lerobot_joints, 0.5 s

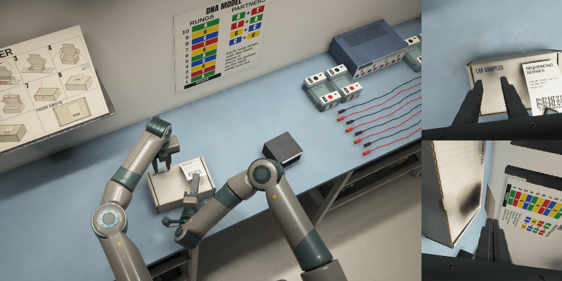R joints 104 -4 -122 108 42 -114 42, 671 -11 144, 88 -41 -23, 26 1 97, 0. L joints 99 15 -92 61 97 -94 47, 749 98 147, 0 0 -100, 2 -100 0, 36. Torso joints 620. Base. Camera -66 262 1685, 48 -21 -85, -32 -94 5
{"right_j1.pos": 103.6, "right_j2.pos": -4.2, "right_j3.pos": -122.0, "right_j4.pos": 108.0, "right_j5.pos": 41.7, "right_j6.pos": -113.6, "right_j7.pos": 41.9, "right_grip.pos": 0, "left_j1.pos": 98.9, "left_j2.pos": 14.7, "left_j3.pos": -91.9, "left_j4.pos": 61.0, "left_j5.pos": 97.1, "left_j6.pos": -94.3, "left_j7.pos": 47.4, "left_grip.pos": 28, "t1.pos": 619.9, "forward.pos": 0.0, "left.pos": 0.0, "turn_left.pos": 0.0}

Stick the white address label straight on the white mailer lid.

{"right_j1.pos": 103.9, "right_j2.pos": -9.1, "right_j3.pos": -122.5, "right_j4.pos": 103.0, "right_j5.pos": 44.6, "right_j6.pos": -111.5, "right_j7.pos": 42.1, "right_grip.pos": 0, "left_j1.pos": 98.9, "left_j2.pos": 14.8, "left_j3.pos": -91.9, "left_j4.pos": 61.0, "left_j5.pos": 97.1, "left_j6.pos": -94.2, "left_j7.pos": 47.4, "left_grip.pos": 28, "t1.pos": 619.8, "forward.pos": 0.0, "left.pos": 0.0, "turn_left.pos": 0.0}
